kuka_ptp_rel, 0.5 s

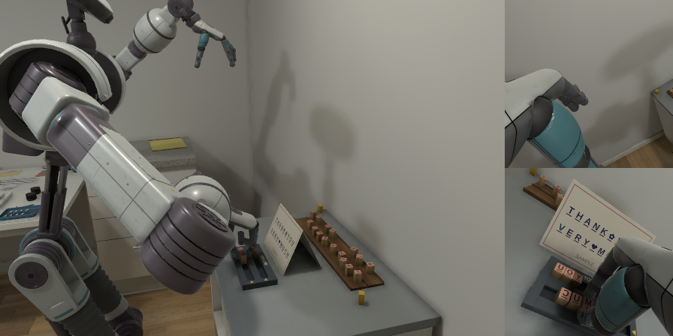R joints 67 51 -95 136 9 -87 95, 455 -116 46, 3 -1 -100, 100 -7 3, 4, tips 22 40 153, 24 73 155, 9 56 79. L joints 18 89 37 123 90 -92 32, 480 462 584, 0 0 -100, -100 0 0, 119, tips 21 14 152, 30 -130 154, 6 -130 154. Torso joints 531. Base. Camera 278 -1092 619, 20 93 -30, 97 -22 -3

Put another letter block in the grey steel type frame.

R: PTP_REL {A1 0.55, A2 -0.16, A3 -0.87, A4 -0.25, A5 -0.08, A6 0.22, A7 0.54}
R: GRIP(9.3)
R: SET_thumb({thumb_x -0.1, thumb_y -7.7, thumb_z 1.1})
R: SET_index({index_x -0.2, index_y 6.9, index_z 1.3})
